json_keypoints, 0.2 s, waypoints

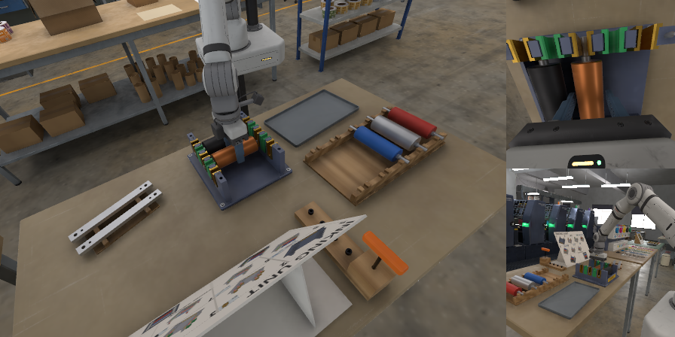R 642 -181 55, 0 0 -100, 98 19 0, 56. Base. Camera 1176 -272 552, -66 17 -73, 35 93 -9
{"arm": {"points": [642.5, -180.1, 175.1, 604.7, -187.6, 55.3, 679.6, -173.5, 55.0]}, "base": [0.0, 0.0, 0.000]}

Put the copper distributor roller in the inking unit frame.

{"arm": {"points": [641.9, -179.3, 175.7, 601.0, -187.3, 55.9, 681.8, -172.1, 55.5]}}
